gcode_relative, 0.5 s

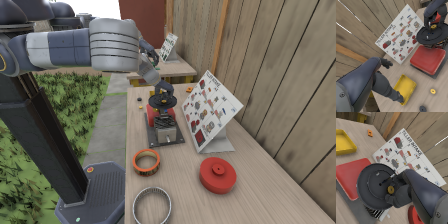R 502 -25 219, -1 0 -100, 92 39 -1, 16, tips 16 26 124, 15 69 126, 7 44 70, -9 40 62, -21 39 56. L 463 311 323, 0 0 -100, -91 42 0, 94, tips 15 7 124, 24 -102 125, 6 -101 125, -10 -40 66, -21 -39 59. Base. Camera 380 -688 606, 18 81 -56, 98 -21 1

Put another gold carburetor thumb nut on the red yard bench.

T1 G91 G1 X1.0 Y0.8 Z0.4 A0.0 B-0.4 C-60.4 S12.9
T1 M100 (thumb) -0.8 1.8 0.0
T1 M100 (index) 0.0 -4.2 0.2
T1 M100 (middle) -0.6 -0.2 2.7
T1 M100 (ring) -1.0 -0.1 3.8
T1 M100 (little) -0.1 -0.1 2.5
T2 G91 G1 X0.2 Y0.3 Z-0.2 A0.0 B0.0 C0.0 S93.6
